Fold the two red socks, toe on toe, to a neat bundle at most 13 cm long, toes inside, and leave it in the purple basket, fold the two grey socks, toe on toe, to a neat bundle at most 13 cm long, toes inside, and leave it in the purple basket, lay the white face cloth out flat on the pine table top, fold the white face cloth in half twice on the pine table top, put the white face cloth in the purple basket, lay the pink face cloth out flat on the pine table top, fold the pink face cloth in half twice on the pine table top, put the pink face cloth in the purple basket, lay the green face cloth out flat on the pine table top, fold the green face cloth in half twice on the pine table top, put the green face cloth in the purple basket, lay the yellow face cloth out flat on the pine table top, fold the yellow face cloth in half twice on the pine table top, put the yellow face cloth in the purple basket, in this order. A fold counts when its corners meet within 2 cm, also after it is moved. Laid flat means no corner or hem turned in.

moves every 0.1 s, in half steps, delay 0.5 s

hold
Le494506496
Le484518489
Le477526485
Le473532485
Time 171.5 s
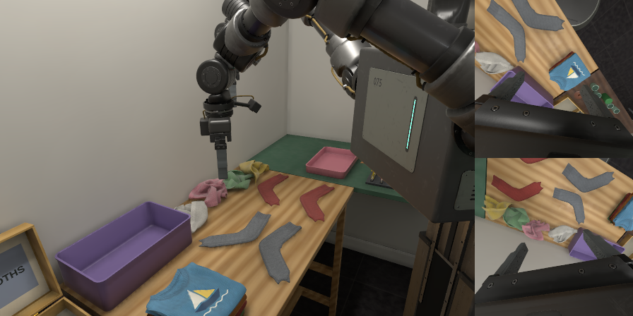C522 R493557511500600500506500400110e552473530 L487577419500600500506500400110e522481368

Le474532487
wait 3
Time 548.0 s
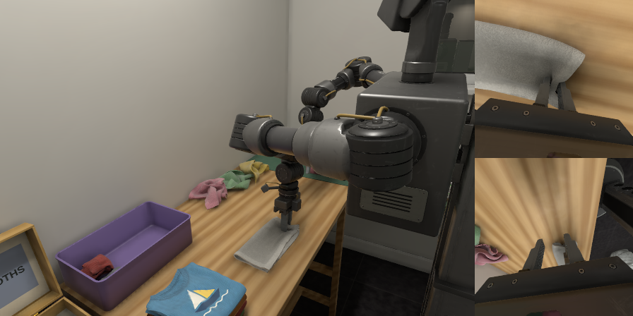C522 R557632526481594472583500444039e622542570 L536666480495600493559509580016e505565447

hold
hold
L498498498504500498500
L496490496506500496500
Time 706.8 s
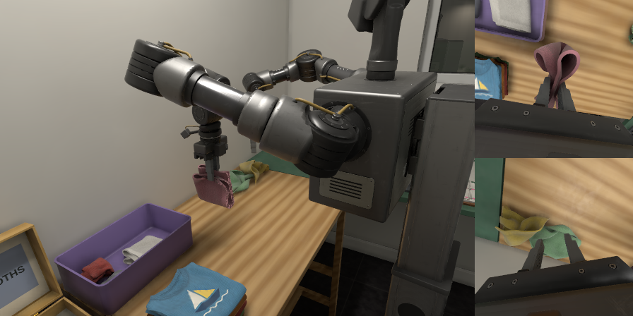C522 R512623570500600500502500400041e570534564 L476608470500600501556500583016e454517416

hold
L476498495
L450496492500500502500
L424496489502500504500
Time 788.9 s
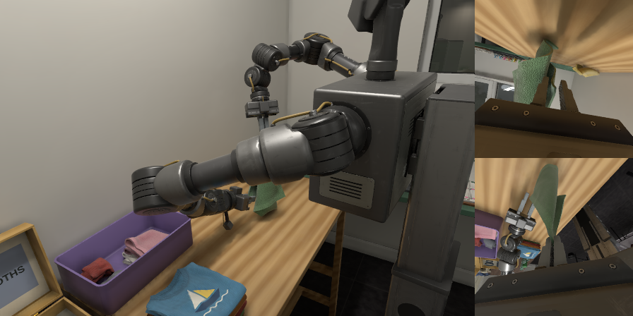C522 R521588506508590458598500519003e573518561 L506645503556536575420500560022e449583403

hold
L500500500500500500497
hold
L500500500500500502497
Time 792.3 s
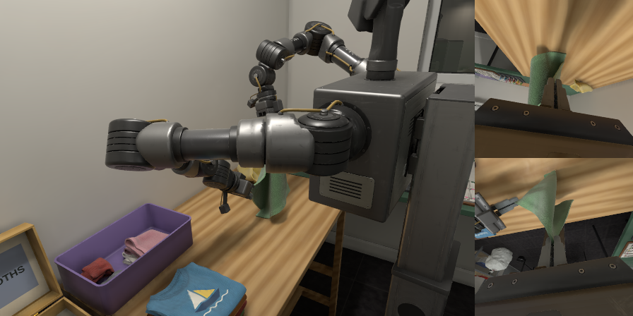C522 R530588505519594471556514582003e572508556 L505632482544570557419503559003e443552398

R510504496500466508500 L501476472484500509500
R510504496500466508500 L503476470486500509500
R510504494500468508500 L501476470486500509500e517440519
R512504494500468508500 L503474472486500509500e519438519
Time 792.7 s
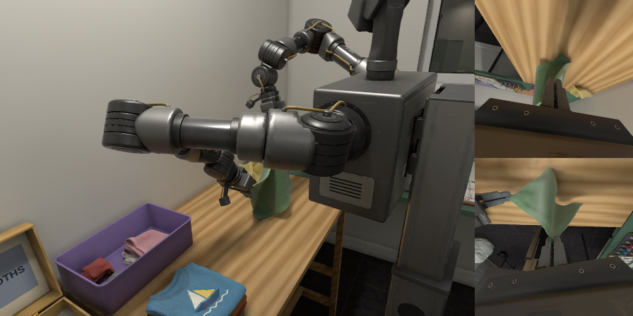C522 R533589505520595476535516592003e572506554 L505628476539577550419503558003e443542399

R512506496502466508500 L503472472484500509500
R510506496502466508500 L503472472484500509500
R510506494502466508500 L503472472484500509500
R510506494500466508500 L503474472486500509500
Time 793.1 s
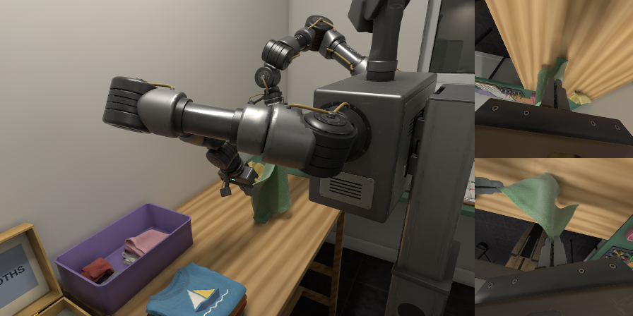C522 R535589504519596480511518598003e572504553 L505623471534585542419504558003e445532402

R510506494500466508500 L503474474486500509500
R508506496500468508500 L505474474486500509500
R508506494500468508500 L505474476486500509500
R508506492500470508500 L505474476486500509500
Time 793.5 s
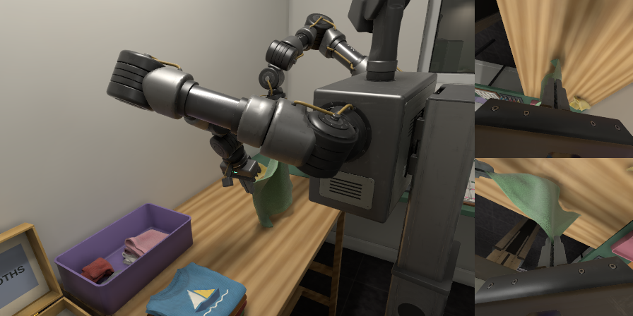C522 R537590503518597485488517598003e572503551 L505618465528590533418504557003e449520405

R508508492502472508500 L507472478488500508500
R508508492502474506500 L507470476488500508500
R506510492500472506500e496494494 L507470476488500508500
R506510490500472506500 L505470476486500507500
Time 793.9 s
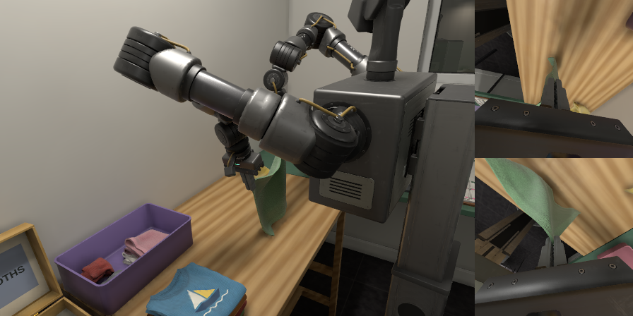C522 R539592502516598489465516593003e571502551 L506612460522595524418505557003e454510408

R506508492500472508500 L505472478486500507500
R506508492500472508500 L507474478488500508500
R506508492500472508500 L507476480488500508500
R506508492500472506500 L505478480488500508500e536462507
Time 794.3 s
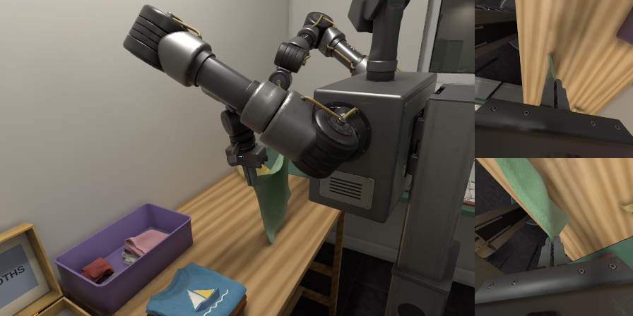C522 R540593501513599492449513585003e571501550 L507608456517597516417505556003e460501410

R504506494502472506500 L503480484488500508500
R502504496502474506500 L503484486488500508500
R502502496500484504500 L502490492
L500496498496500502500
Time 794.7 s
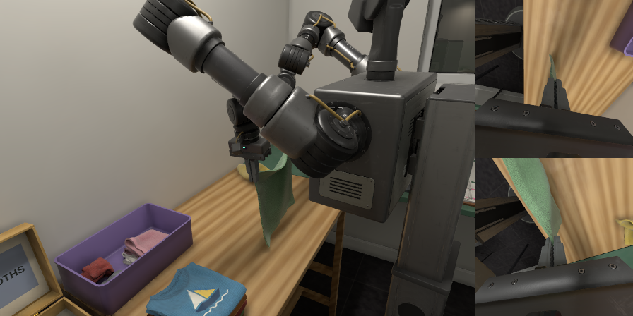C522 R541595499509599495432510572003e570501549 L508601451511599507417505556003e466493411

hold
hold
hold
hold
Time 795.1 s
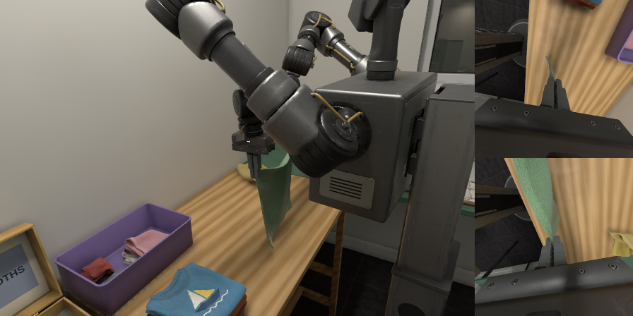C522 R542596498505600497419506558003e569501548 L509597447505600499417505555003e472487413

hold
hold
hold
hold
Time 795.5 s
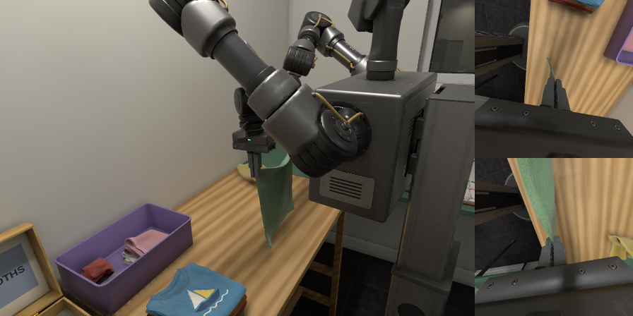C522 R542596498505600496417506556003e569501549 L508597447504600497417505555003e473486413

R500500500
hold
hold
hold
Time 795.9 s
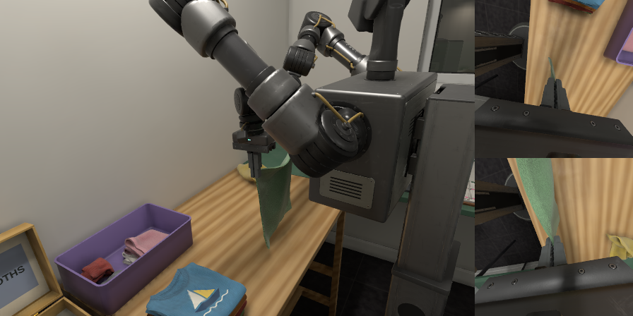C522 R542596498505600496417506556003e569501549 L509597447504600497417505555003e473486413

hold
hold
hold
hold
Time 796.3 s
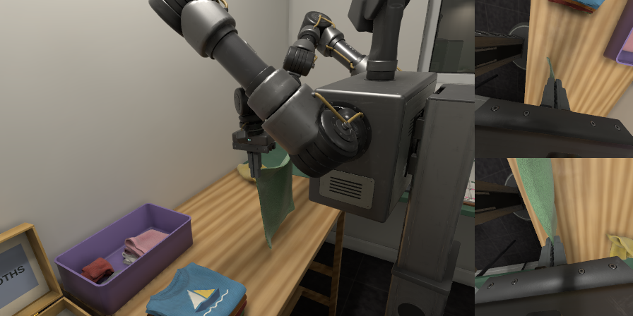C522 R542596498505600496417506556003e569501549 L509597447504600497417505555003e473486413

hold
hold
hold
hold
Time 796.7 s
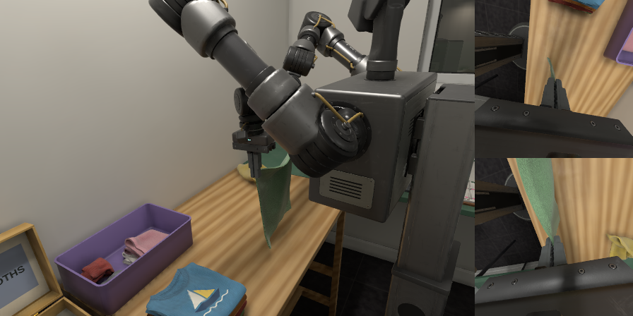C522 R542597498505600496417506556003e569501549 L508597447504600497417505555003e473486413

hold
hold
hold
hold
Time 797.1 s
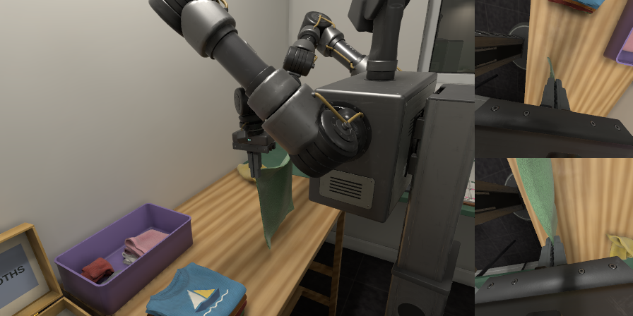C522 R542597498505600496417506556003e569501549 L509597447504600497417505555003e473486413

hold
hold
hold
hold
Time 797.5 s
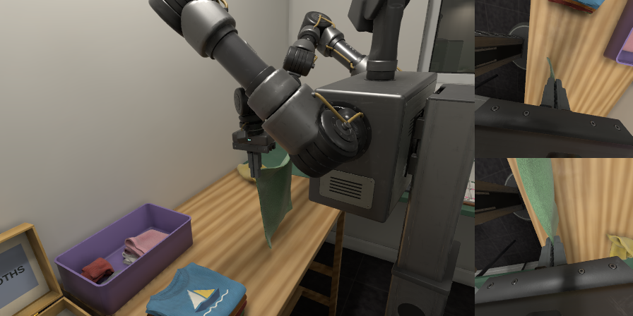C522 R542597498505600496417506556003e569501549 L509597447504600497417505555003e473486413

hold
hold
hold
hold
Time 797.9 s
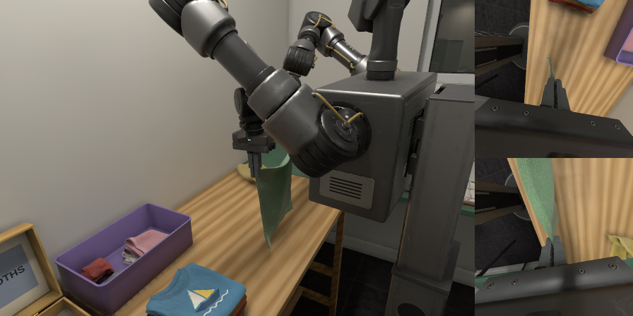C522 R542597498505600496417506556003e569501549 L509597447504600497417505555003e473486413

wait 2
R500508502500498500500 L498508498
R498516506 L494516498498500498500
R498524508500500498500 L492524498
R496530510498500496500 L488530502498500498500
